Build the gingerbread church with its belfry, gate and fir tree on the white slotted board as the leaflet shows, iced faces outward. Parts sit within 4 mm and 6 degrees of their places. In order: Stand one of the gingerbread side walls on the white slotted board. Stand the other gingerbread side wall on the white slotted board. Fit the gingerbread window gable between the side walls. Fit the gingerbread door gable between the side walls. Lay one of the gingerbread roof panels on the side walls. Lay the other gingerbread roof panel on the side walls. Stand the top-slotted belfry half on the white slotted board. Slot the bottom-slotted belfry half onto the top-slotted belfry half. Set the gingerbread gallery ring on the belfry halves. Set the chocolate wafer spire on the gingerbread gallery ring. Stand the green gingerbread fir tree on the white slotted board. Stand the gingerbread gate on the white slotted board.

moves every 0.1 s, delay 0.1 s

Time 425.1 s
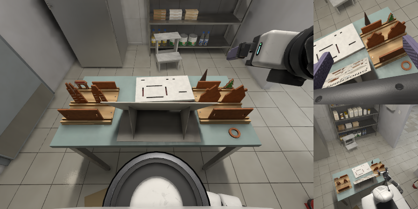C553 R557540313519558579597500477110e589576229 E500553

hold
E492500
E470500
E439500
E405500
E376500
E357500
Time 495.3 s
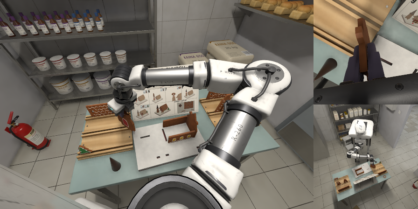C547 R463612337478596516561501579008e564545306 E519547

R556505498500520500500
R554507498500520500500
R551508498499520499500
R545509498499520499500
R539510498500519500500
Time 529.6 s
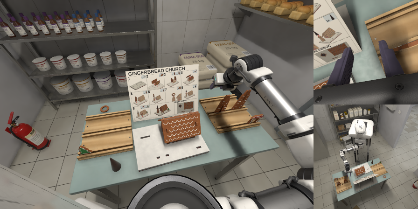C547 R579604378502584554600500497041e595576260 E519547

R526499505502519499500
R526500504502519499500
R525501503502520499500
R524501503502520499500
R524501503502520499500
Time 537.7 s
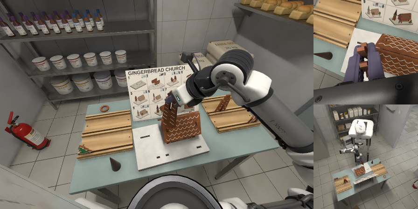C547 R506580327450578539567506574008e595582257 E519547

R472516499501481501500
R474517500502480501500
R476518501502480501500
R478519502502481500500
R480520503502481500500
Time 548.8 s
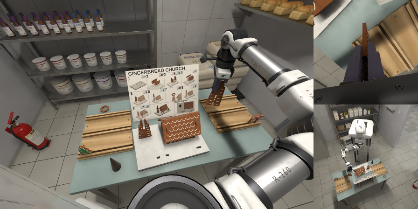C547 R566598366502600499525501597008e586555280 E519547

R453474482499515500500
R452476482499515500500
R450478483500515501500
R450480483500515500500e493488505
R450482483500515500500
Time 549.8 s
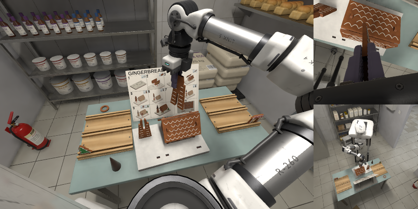C547 R515578347502600498572500569008e577535283 E519547

R449498485501518501500e485502525
R451500485501519501500e483503526
R456504486500520501500e483507527
R462507489500519501500e484504522
R471510492501517501500e487501515
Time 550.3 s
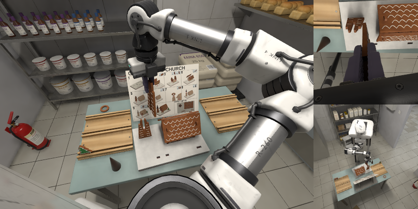C547 R488578338500600499592500538008e567536298 E519547

R478513494501513501500e491505513
R488516496500508501500e496516514
R496517499500503500500e501517510
R500512500
R500504500
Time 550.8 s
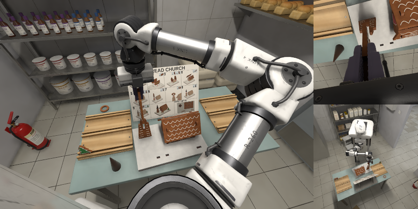C547 R482585336500600500597500526008e565541302 E519547

hold
hold
R501501501
R502502501499500501500
R501505500
R501508500
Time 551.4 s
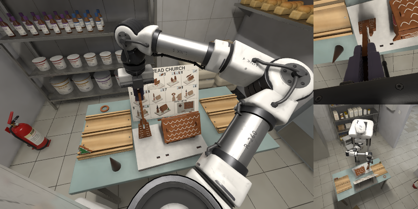C547 R482586337499600500596501526008e565542303 E519547

R500513500
R500516500
R500518500
R500520500
R500521500
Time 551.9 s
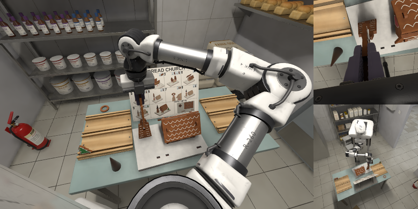C547 R482593337499600499597501526008e566545303 E519547

R500521500
R500519500
R499517500
R500514500
R500511500
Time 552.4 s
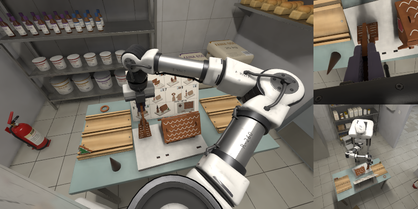C547 R482604337499600499597501526008e567549304 E519547

R500509500
R500509500
R500508500
R500508500
R500510500
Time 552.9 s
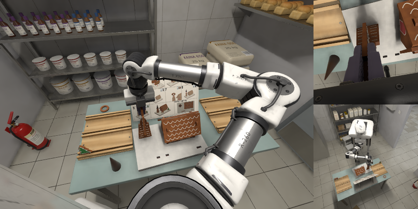C547 R482609337499600499597501526008e567551305 E519547

R500512500
R500514500
R500516500
R500517500
R500517500
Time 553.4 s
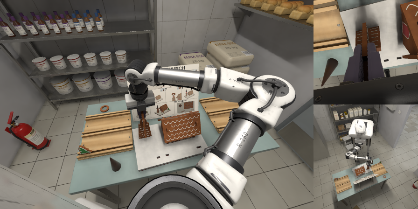C547 R482616337499600499596501526008e568554306 E519547

R500517500
R500517500
R500515500e501511502
R500512499
R500509499
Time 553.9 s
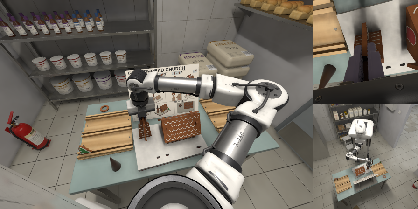C547 R482624337499600499597501526008e568559307 E519547

R500507500
R500504500
hold
R500500500
hold
R500500500500500500524
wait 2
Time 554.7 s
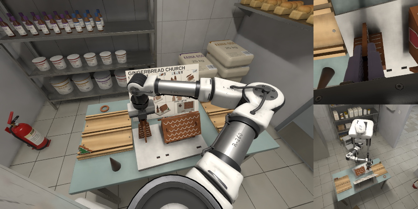C547 R482628337499600499597501526008e568561307 E519547

hold
hold
hold
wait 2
R500488500500500500524
R500475500
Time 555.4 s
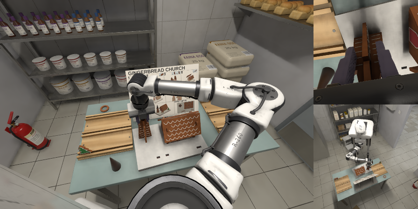C547 R482627337499600499597501526032e568561307 E519547

R500470501
R498474502501500500500
R491483506505500500500
R482491511509501501500
R469500518513501502500
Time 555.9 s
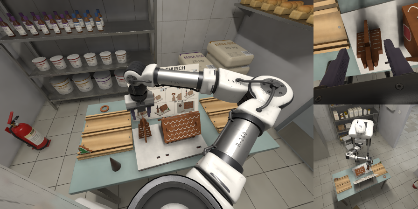C547 R481615338499600502597500526056e567554307 E519547

R459507524516501503500
R453512525516500503500
R452515524515500503500
R452517523514500503500e462508526
R452519522514500504525e460514525
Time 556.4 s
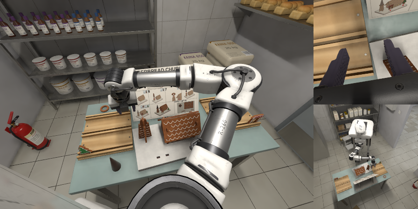C547 R458620350494595529597498525056e548553320 E519547

R452521522514500504500e459515523
R453522521514501504500
R454523521515501504500
R455524522516500505500
R457526524517500505500
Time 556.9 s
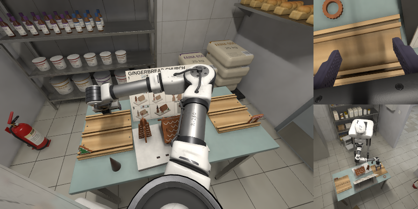C547 R433631361489585552597499523081e526562330 E519547

R460527526517500505500
R465528529516500505500
R471529530515500505500
R481526527510500503500
R490520521505500501500e486513502
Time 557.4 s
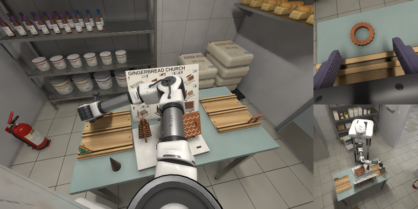C547 R416644374483568571597500523081e512574334 E519547

R497511513
R499504505
hold
hold
hold
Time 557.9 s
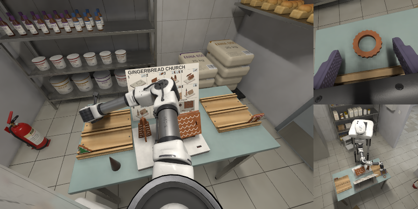C547 R413647379482565574597500523081e508576334 E519547

hold
R499505507
R498511513500501501500e495505499
R497513515
R497512514
R498512512
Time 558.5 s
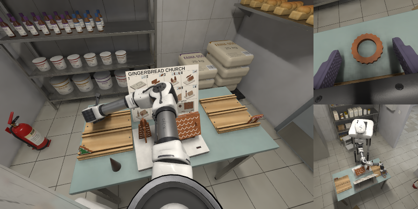C547 R412654384483565574598501522081e506580334 E519547

R498508511
R499504506
hold
R500500500501500500500
R500500500
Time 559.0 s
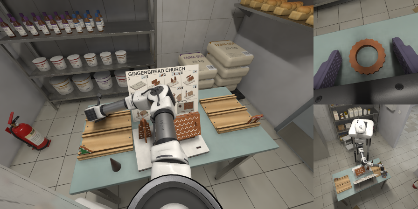C547 R411657388482565574598501522081e504583333 E519547

hold
R500500500500500500474
R500500500
hold
hold
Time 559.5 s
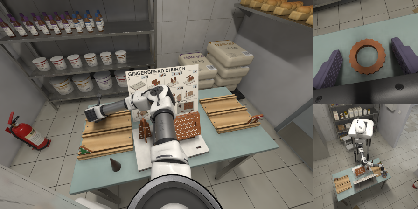C547 R411657388482564575598501522071e504583333 E519547

hold
hold
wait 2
R501486500499498499500
R502472499498496499500
R506463497497491498500
